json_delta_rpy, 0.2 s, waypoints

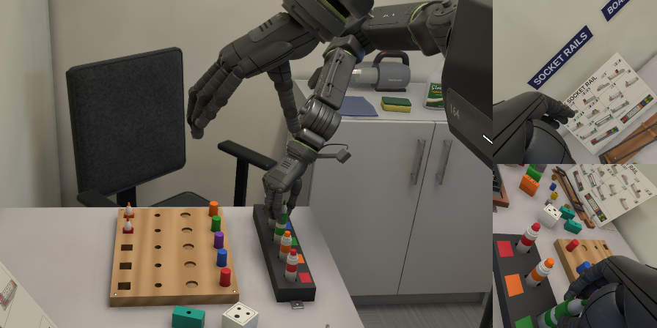R 363 -207 99, -2 -1 -100, 82 57 -2, 14, tips 13 26 104, 20 52 104, 6 52 105, -8 36 47, -18 35 43. L 528 265 487, 0 0 -100, -100 0 0, 81, tips 13 10 103, 18 -89 104, 3 -90 105, -11 -90 102, -24 -88 86. Base. Camera 621 836 720, -15 -89 -43, -99 13 7

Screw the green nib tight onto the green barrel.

{"right": {"position": {"x": 2.3, "y": 0.6, "z": 0.7}, "rotation": {"roll": 0.4, "pitch": -1.5, "yaw": -28.6}, "grip": 0.00, "thumb": {"thumb_x": 0.5, "thumb_y": 3.5, "thumb_z": -0.5}, "index": {"index_x": 0.0, "index_y": -1.5, "index_z": 0.0}, "middle": {"middle_x": 0.0, "middle_y": -2.0, "middle_z": -0.5}, "ring": {"ring_x": -0.1, "ring_y": -0.3, "ring_z": 0.2}, "little": {"little_x": 0.4, "little_y": -0.4, "little_z": 0.0}}, "left": {"position": {"x": 0.5, "y": 0.2, "z": -0.2}, "rotation": {"roll": -0.1, "pitch": 0.0, "yaw": 0.0}}, "base": {"forward": 0.0, "left": 0.1, "turn_left": 0.0}}
